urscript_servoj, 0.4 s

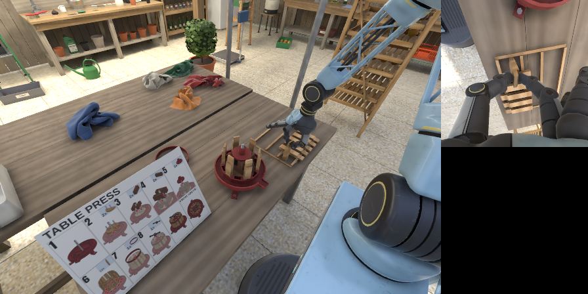R joints 75 32 31 132 -40 18 4, 407 -360 122, 12 -3 -99, 96 -25 12, 6, tips 0 -15 177, 30 124 157, 0 14 179, -30 121 160. Torso joints 554. Camera 219 372 744, 46 -55 -70, -76 -65 2
servoj([1.3065, 0.5527, 0.5360, 2.3022, -0.6973, 0.3203, 0.0634])
rq_move(245)
set_thumb([0.000, -0.015, 0.177])
set_index([0.030, 0.124, 0.157])
set_middle([0.000, 0.014, 0.179])
set_ring([-0.030, 0.121, 0.160])
set_torso([0.554])

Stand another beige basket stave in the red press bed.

servoj([1.3665, 0.5252, 0.6146, 2.2989, -0.6715, 0.3713, 0.0466])
rq_move(255)
set_thumb([0.000, 0.012, 0.161])
set_index([0.030, 0.117, 0.163])
set_middle([0.000, -0.026, 0.153])
set_ring([-0.030, 0.113, 0.166])
